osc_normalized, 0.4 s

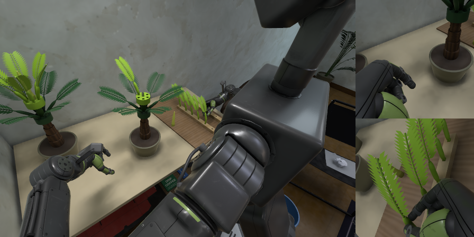R 323 -360 94, -27 90 -35, 91 11 -41, 0, tips 15 35 124, 16 56 125, 7 45 63, -10 42 56, -22 42 51. L 395 252 208, -23 -44 -87, -88 47 -1, 40, tips 15 -9 124, 15 -85 125, 7 -43 74, -10 -40 66, -21 -39 59. Base. Camera 28 416 745, 40 -64 -66, -80 -60 9

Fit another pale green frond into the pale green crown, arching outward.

[0.098, 0.084, 0.393, -0.005, 0.001, -0.057, 0.99, 0.000, 0.000, 0.000, 0.000, 0.000, 0.000, 0.000, 0.000, 0.000, 0.000, 0.000, 0.000, 0.000, 0.000, 0.000, 0.000, 0.000, 0.000, 0.000, 0.000, 0.000, 0.16, 0.000, 0.000, 0.000, 0.000, 0.000, 0.000, 0.000, 0.000, 0.000, 0.000, 0.000, 0.000, 0.000, 0.000, 0.000, 0.000, 0.000, 0.000]
